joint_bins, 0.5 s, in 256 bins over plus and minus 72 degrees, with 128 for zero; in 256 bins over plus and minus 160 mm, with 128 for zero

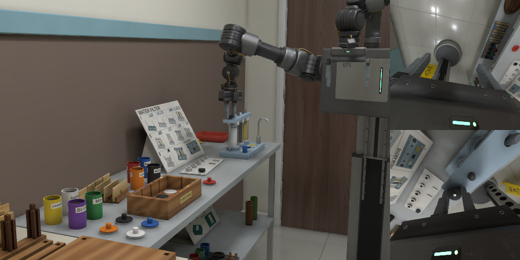R joints 114 30 89 125 69 10 -142, 182 -614 205, 0 0 -100, -97 25 0, 29. L joints 142 10 -116 105 -61 46 -160, 452 81 407, 0 0 -100, 26 -97 0, 110. Torso joints 803. Base. Camera 1994 758 528, -74 -65 -17, -66 75 0

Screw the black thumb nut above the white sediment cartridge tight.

131 128 129 128 124 128 232 1 128 128 128 128 128 128 128 255 128 128 128 128
